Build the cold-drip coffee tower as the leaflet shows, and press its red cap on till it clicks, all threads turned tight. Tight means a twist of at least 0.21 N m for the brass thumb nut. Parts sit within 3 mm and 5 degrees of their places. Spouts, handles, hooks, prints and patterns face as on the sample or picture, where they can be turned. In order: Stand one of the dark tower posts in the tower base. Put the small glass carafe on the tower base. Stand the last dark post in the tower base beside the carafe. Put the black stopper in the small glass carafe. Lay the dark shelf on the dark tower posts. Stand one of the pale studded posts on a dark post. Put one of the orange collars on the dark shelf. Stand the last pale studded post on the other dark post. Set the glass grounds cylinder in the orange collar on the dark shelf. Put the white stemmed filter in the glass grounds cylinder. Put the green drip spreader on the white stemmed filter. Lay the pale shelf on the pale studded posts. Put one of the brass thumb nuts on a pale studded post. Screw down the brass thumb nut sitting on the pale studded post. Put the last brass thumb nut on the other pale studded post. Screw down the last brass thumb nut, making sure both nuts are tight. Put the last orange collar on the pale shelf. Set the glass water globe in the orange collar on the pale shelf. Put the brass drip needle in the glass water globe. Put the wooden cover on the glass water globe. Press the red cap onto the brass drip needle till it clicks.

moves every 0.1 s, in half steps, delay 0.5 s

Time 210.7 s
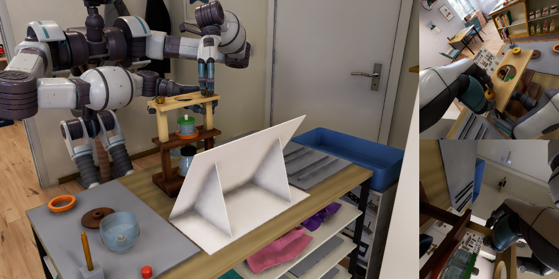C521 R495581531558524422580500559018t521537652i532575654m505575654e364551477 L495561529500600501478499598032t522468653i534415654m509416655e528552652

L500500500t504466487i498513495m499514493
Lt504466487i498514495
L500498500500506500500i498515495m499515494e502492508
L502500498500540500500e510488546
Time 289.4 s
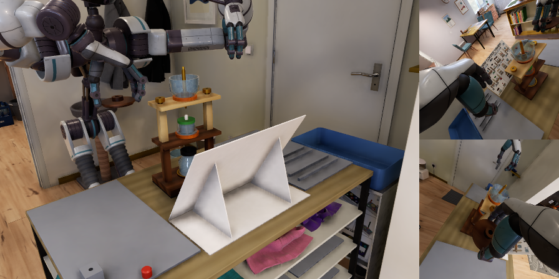C521 R435552488502600499585499553091t522502653i530614655m506613654e303500480 L518537561500600499482501598059t521482653i534402654m509402654e527537687

R562438566e564450516
R570442558e572454518
R582454538e584464516
R592470518e590474514
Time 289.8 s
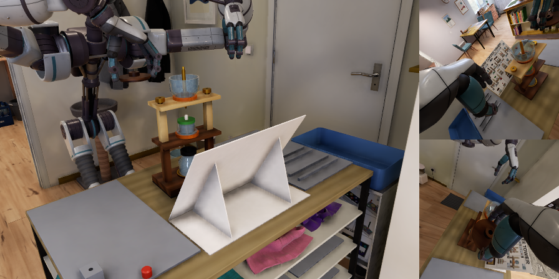C521 R446539504502600499585499553091t522502653i530614655m506613654e314488482 L518537561500600499482501598059t521482653i534402654m509402654e527537687

R590506496
R578540484
R548556484
R518550490
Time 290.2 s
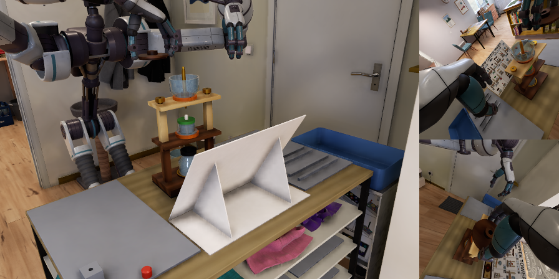C521 R459526517501600499585499552091t522502653i530614655m506613654e330479486 L518537561500600499482501598059t521482653i534402654m509402654e527537687

R500530496
hold
hold
hold
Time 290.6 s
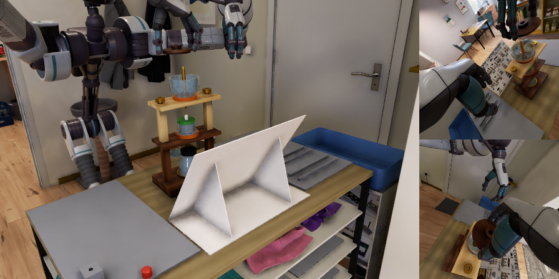C521 R477528517501600500585500552091t522502653i530614655m506613654e345480486 L519537561500600499482501598059t521482653i534402654m509402654e527537687

hold
hold
hold
R498500498
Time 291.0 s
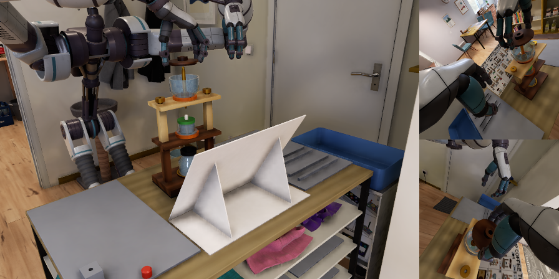C521 R478534516502600499585499552091t522502653i530614655m506613654e345481485 L518537561500600499482501598059t521482653i534402654m509402654e527537687

hold
hold
R502500500
hold
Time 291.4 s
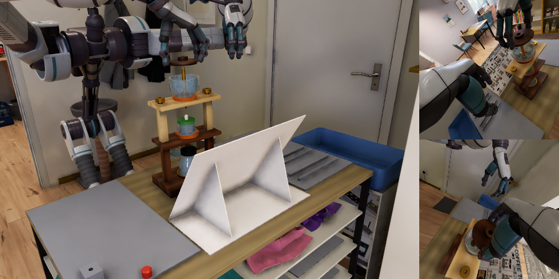C521 R478534516502600499585499552091t522502653i530614655m506613654e345481485 L518537561500600499482501598059t521482653i534402654m509402654e527537687

R500502500
R500504500502500500500
R500508502504500500500
R500508502
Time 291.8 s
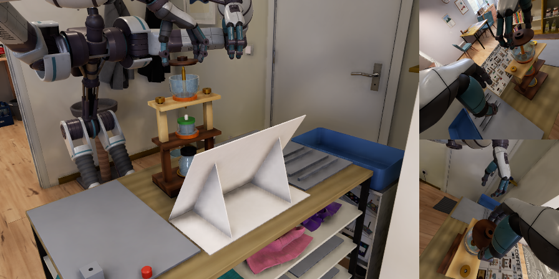C521 R478534516502600499585499552091t522502653i530614655m506613654e345481485 L518537561500600499482501598059t521482653i534402654m509402654e527537687

R500508500502500502500
R500508500
R500510502
R500512502
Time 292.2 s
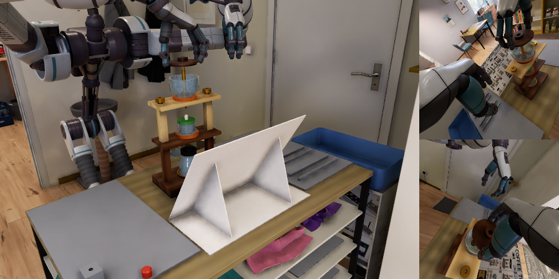C521 R478535516502600501585498552091t522502653i530614655m506613654e345482485 L518537561500600499482501598059t521482653i534402654m509402654e527537687

R500512500
R500512500
R500512500
R500512500
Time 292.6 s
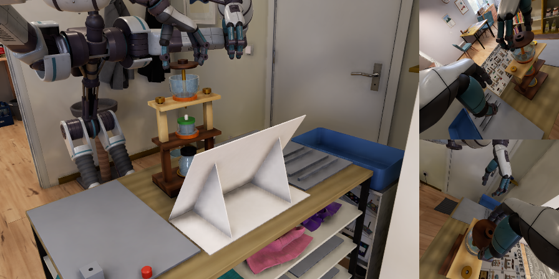C521 R478537516501600502585498552091t522502653i530614655m506613654e346483484 L518537561500600499482501598059t521482653i534402654m509402654e527537687

R500510500
R500510500
R500510500
R500510500
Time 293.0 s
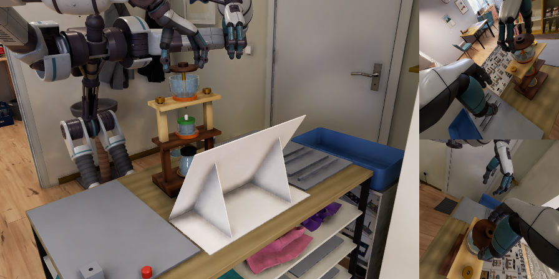C521 R478539516501600502585499552091t522502653i530614655m506613654e346484484 L518537561500600499482501598059t521482653i534402654m509402654e527537687

R500508500
R500510500
R500510500
R498510500
